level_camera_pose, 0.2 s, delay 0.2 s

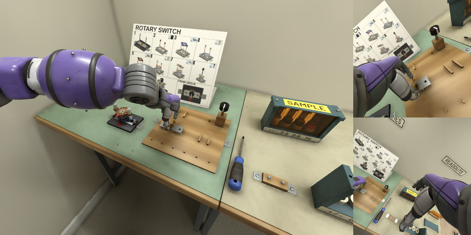R 189 -30 171, 0 100 0, 42 0 91, 96, tips 15 -12 123, 21 106 124, 4 106 125, -13 107 122. L -17 356 377, 1 100 2, -43 2 -90, 25, tips 15 -19 124, 15 -74 125, 6 -43 74, -10 -40 66. Base. Head 25 42. Camera 395, 0 67 74, 100 0 0
R547493293500600500542500591096t500500500i500500500m500500500r500500500 L496589344501600502457502410025t500500500i500500500m500500500r500500500 B500500500 E500500

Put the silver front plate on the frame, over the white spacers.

L496594344501600502457502410025
